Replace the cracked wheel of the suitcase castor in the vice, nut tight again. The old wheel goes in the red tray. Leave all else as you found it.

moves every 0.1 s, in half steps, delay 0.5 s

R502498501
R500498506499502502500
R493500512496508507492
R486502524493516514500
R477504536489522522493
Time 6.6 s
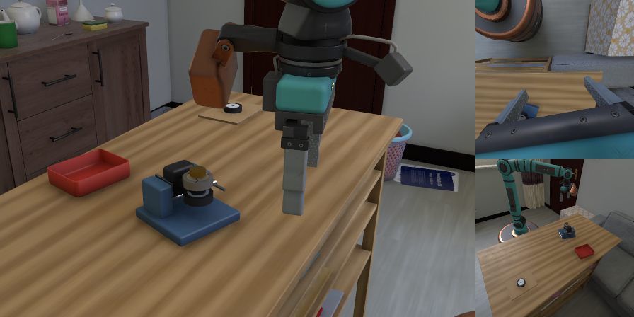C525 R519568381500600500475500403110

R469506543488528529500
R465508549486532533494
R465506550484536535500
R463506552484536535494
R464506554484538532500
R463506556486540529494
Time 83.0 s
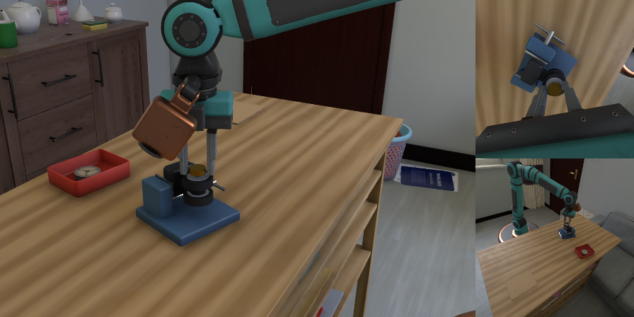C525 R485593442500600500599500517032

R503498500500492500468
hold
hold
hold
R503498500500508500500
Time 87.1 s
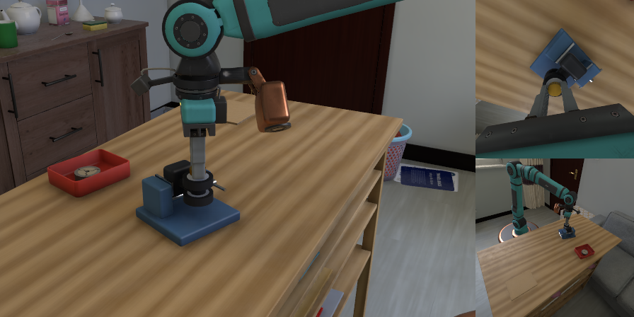C525 R485594442500600500486500599024

R502496500500492500500
R502496500500454500500
R502496500500408500500
R502498500500372500500
R502498501500354500500
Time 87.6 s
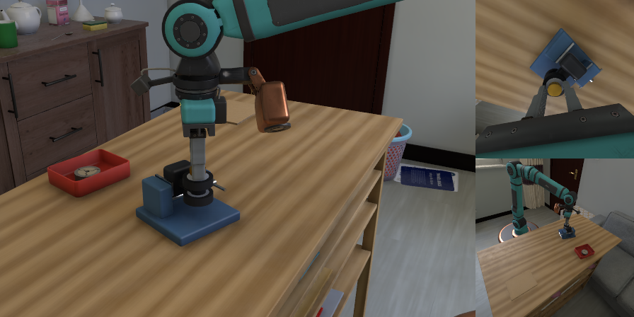C525 R485594442500600500486500599032

R502498501500348500500
R503498500500346500500
R503496500501346502500
R502496499501346502500
R502496500500346502500
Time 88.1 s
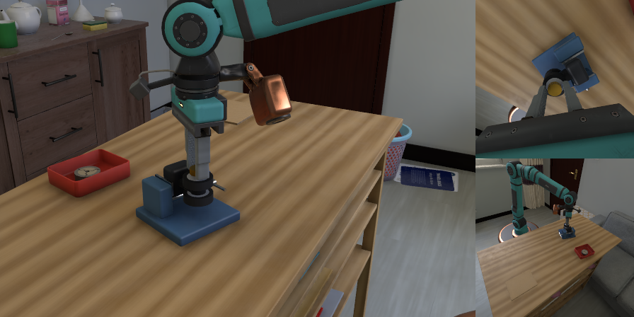C525 R485594442500600500443500582032

R502498500500346500500
R502498500500346500500
R502498501500346500500
R502498501499346502500
R503498500500346503500
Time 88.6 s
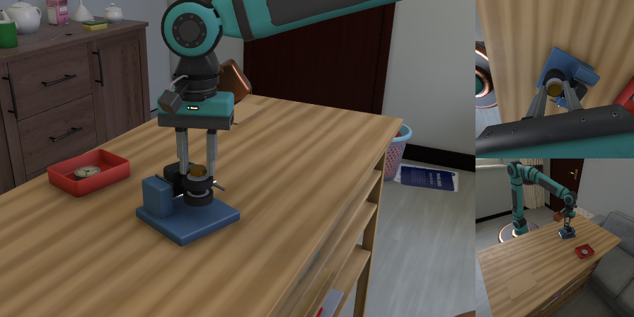C525 R485594442500600500400500492032

R503498501499346503500
R502496499501346502500
R502496500500346500500
R502496500500346500500
R502498501500346500500
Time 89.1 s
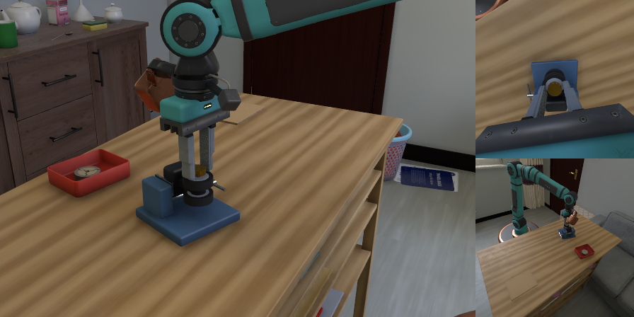C525 R485594442501600500457500410032

R502498501500346500500
R502498501500346500500
R503498500499346498500
R503498501499346498500
R502498500500346500500
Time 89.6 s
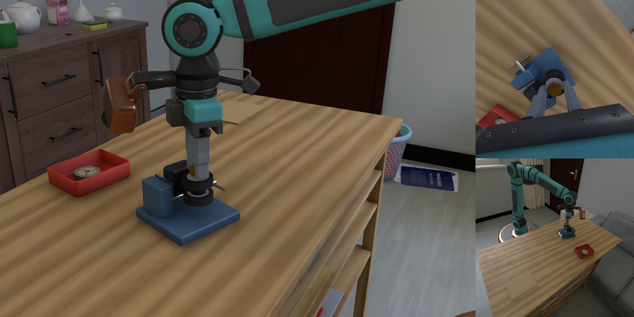C525 R485594442500600500556500417032

R502496500500346500500
R502496500500354500500
R502496501500392500500
R502498501500436500500
hold
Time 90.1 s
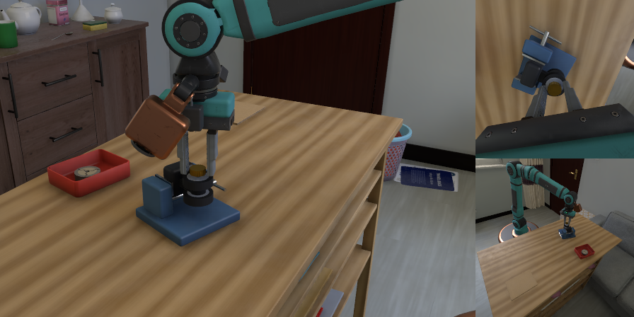C525 R485594442500600500600500507032

R503498500500492500468
hold
hold
hold
R501498502500508500500
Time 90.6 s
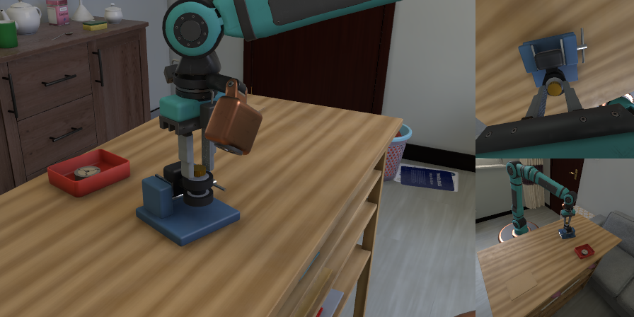C525 R485593442500600500566500575032

R501498502500546500500
R501498502500592500500
R501498501500628500500
R502498501500644500500
R502498501500650500500
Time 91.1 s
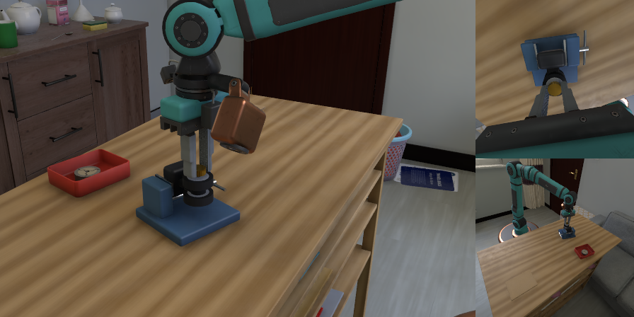C525 R485593442500600500566500575024

R502498501500652500500
R502498500500654500500
R502498500500654500500
R503498501500654500500
R503498501500654500500
